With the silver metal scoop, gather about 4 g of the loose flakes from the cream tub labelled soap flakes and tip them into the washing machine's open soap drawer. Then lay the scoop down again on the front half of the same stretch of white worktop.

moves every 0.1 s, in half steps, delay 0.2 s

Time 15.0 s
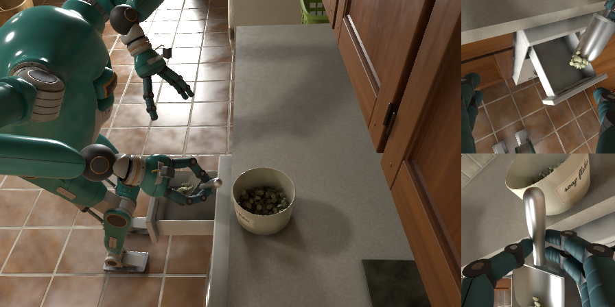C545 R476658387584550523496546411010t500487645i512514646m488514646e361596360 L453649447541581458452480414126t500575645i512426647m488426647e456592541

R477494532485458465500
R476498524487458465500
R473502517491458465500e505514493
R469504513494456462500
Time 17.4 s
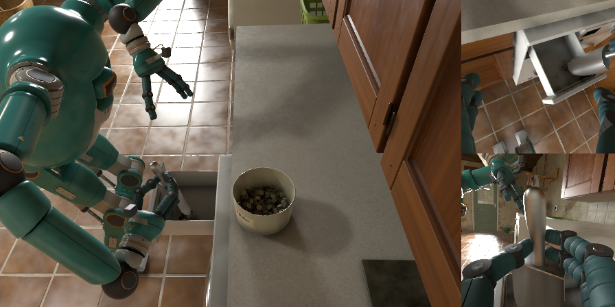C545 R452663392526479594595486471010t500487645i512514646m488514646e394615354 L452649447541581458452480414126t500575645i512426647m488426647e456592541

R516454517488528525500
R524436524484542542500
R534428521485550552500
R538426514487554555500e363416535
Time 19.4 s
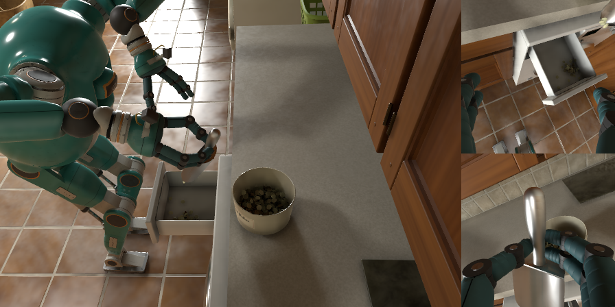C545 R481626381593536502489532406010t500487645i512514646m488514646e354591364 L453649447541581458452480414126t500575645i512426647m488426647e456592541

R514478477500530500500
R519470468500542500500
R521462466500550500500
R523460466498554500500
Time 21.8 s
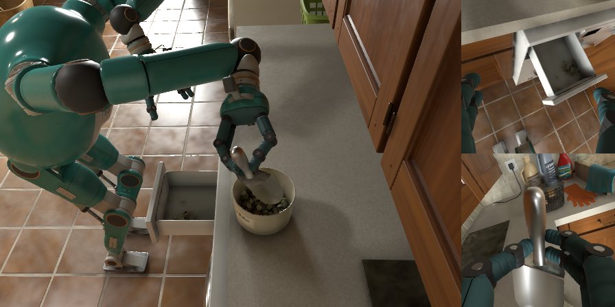C545 R501616357499530405404526510010t500487645i512514646m488514646e432591383 L453650447541581458452480414126t500575645i512426647m488426647e456592541

R498544498
R498554498
R498546496
R495530494
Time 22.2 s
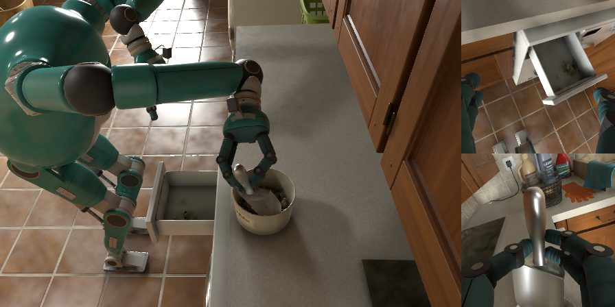C545 R501627357498528404404525510010t500487645i512514646m488514646e434593385 L453649447541581458452480414126t500575645i512426647m488426647e456592541

R495516494
R498510496506500495500
R496516496522500480500
R492528497543500462500
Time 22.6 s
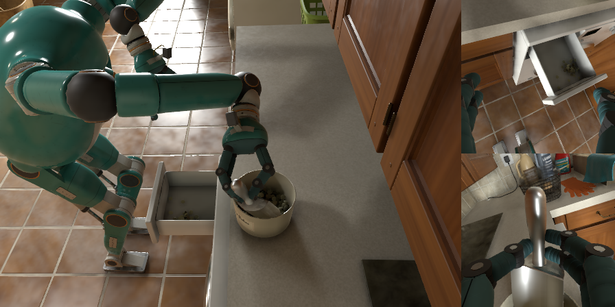C545 R500632357498529404404526510010t500487645i512514646m488513646e435596384 L453649447541581458452480414126t500575645i512426647m488426647e456592541

R487540513548500457500
R483540530543500462500
R475532512541500464500
R468522479544500462500
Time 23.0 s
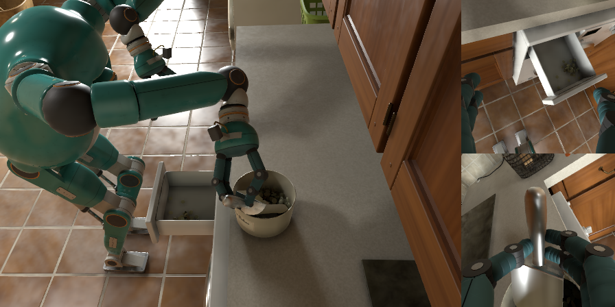C545 R498639358509554416413545520010t500487645i512514646m488513646e427596376 L453649447541581458452480414126t500575645i512426647m488426647e456592541

R460524456552500455500
R459528454555500450500
R466526461554500453500
R477516470548500457500
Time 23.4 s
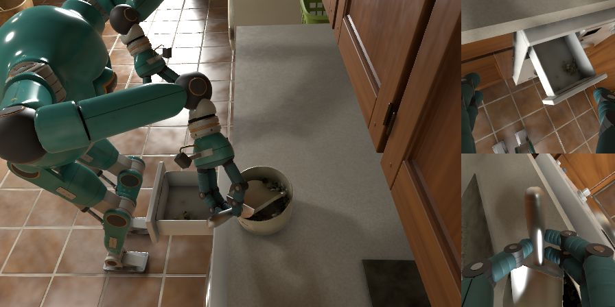C545 R491644355530573439430560539010t500486645i512513645m488513646e409599363 L453649447541581458452480414126t500575645i512426647m488426647e456592541

R484500477533500471500
R486484481520500480500
R491480489509500491500
R493486493504500498500
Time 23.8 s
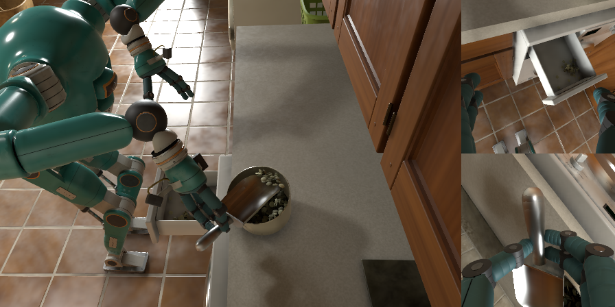C545 R487646350550578462446562557010t500487645i512513645m488513646e386605355 L453649447541581458452480414126t500575645i512426647m488426647e456592541

hold
hold
hold
hold
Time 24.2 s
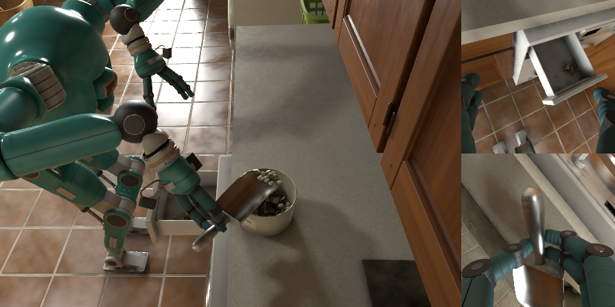C545 R486644348552578465448562559010t500487645i512513645m488513646e382606355 L453649447541581458452480414126t500575645i512426647m488426647e456592541

hold
hold
R496498502500494500500
R490494505500486500500
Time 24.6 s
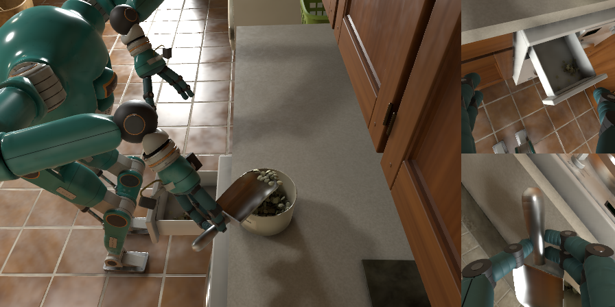C545 R486644348552578465448562559010t500487645i512513645m488513646e382606355 L453649447541581458452480414126t500575645i512426647m488426647e456592541

R485492508500476498500
R479492512500466498500
R478502518498458500500e460520498
R478516524496454500500e460526498
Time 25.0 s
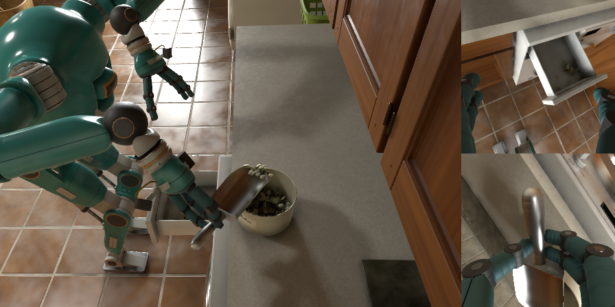C545 R484643350556578472441562552010t500487645i512513645m488513646e378607355 L453649447541581458452480414126t500575645i512426647m488426647e456592541

R481536528494452501500
R481550534492452501500
R482558540490454499500
R484558544488454499500
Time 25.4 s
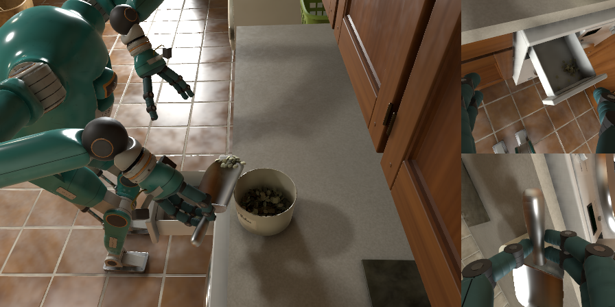C545 R479650357563578492425563522010t500487645i512513645m488513646e368612354 L453649447541581458452480414126t500575645i512426647m488426647e456592541

R485556550484456498500
R487550553480458496500
R487538557475458492500e492508503
R491524557471462491500e492506501
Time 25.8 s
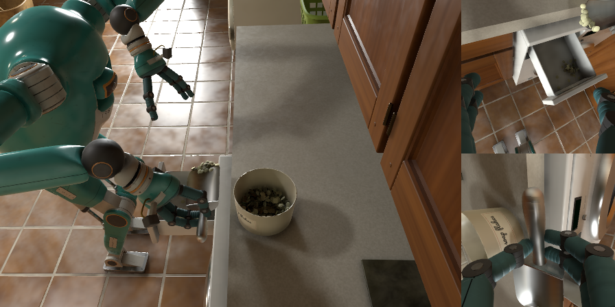C545 R476661366565576502424565494010t500487645i512513645m488513646e364613355 L453649447541581458452480414126t500575645i512426647m488426647e456592541

R499508556467464487500e500502500
R507494556462466486500e510496499
R509486553458468484500e512496499
R509480551458468480500e510498499
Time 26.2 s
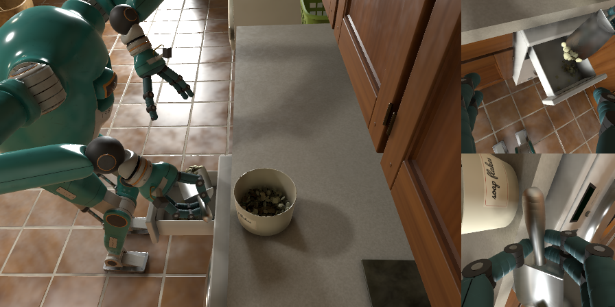C545 R475665378570572504436565458010t500487645i512513645m488513646e362613355 L453649447541581458452480414126t500575645i512426647m488426647e456592541

R507480548462464478500
R503482548465462475500
R496488545469460475500
R494488543473458472500
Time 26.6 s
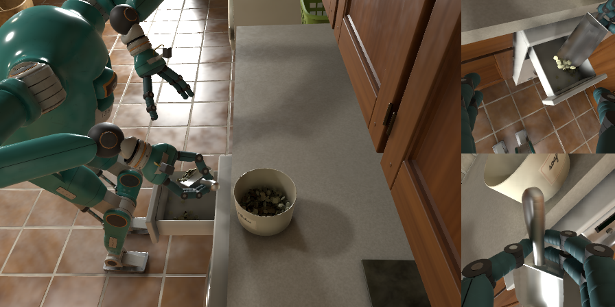C545 R477660389579561503461555426010t500487645i512513645m488513646e364613355 L453649447541581458452480414126t500575645i512426647m488426647e456592541

R494488543475456470500
R492490541475456470500
R485494536479456470500
R481498528483456470500
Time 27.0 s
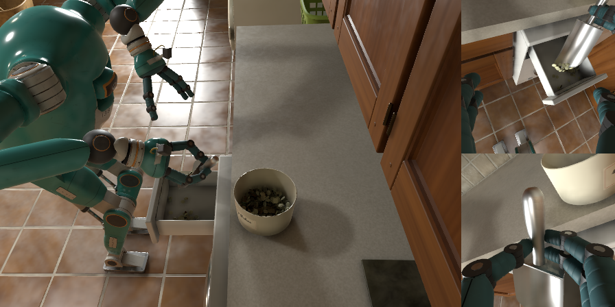C545 R476657399587545519498542409010t500487645i512513645m488513646e360614355 L453649447541581458452480414126t500575645i512426647m488426647e456592541

R476500520487454467500
R473502517489454465500e486502503
R473504515490454463500e510486499
R475502510494456460500e536472495
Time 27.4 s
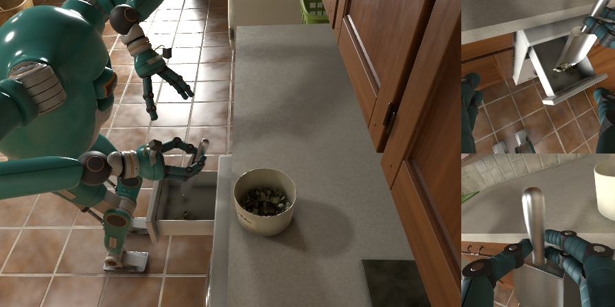C545 R471657406585528544537527411010t500487645i512513645m488513646e355616357 L453649447541581458452480414126t500575645i512426647m488426647e456592541

R472508505496456462500e553466491
R470512499500456462500e573470489
R469514493504456461500e593478489
R471516487506456461500e610490491
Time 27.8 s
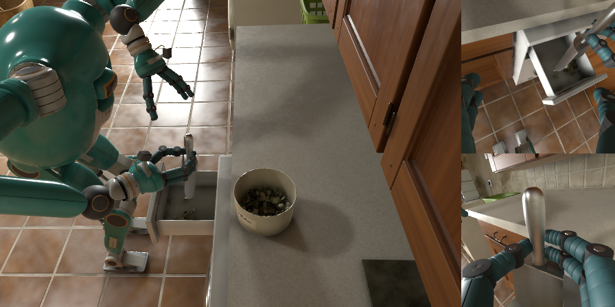C545 R465658408571509570569509428010t500487645i512513645m488513646e360612356 L453649447541581458452480414126t500575645i512426647m488426647e456592541

R474516484508460463500e608504496
R477516486509464467500
R483512492506474475500
R488506497503482488500
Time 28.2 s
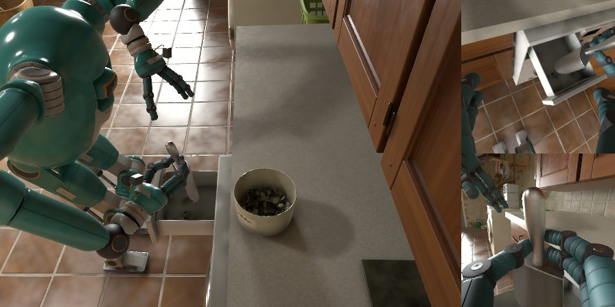C545 R458662405547488588587490452010t500486645i512513645m488513646e382609354 L453649447541581458452480414126t500575645i512426647m488426647e456592541

R490496497493492513500
R492490497487498527500
R498506500500500500500
R506524503513500471500e568532501
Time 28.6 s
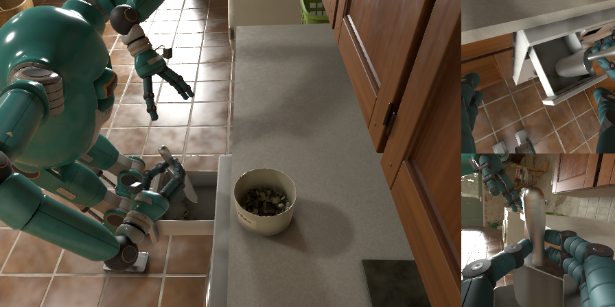C545 R455662404537491593592491462010t500486645i512513645m488513646e385610354 L453649447541581458452480414126t500575645i512426647m488426647e456592541

R506510501503500494500
R496482498488500525500
R494488501496500504500
R504518504513502473500
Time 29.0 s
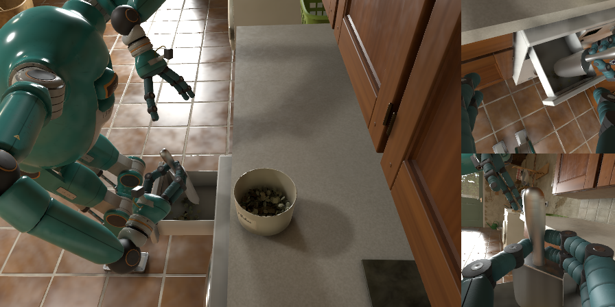C545 R456664404536487592592488462010t500486645i512513645m488513646e391612354 L453650447541581458452480414126t500575645i512426647m488426647e456592541

R517518504514508479500i500475488
R517490506502516504500
R517456512493530527500
R526438518490544543500
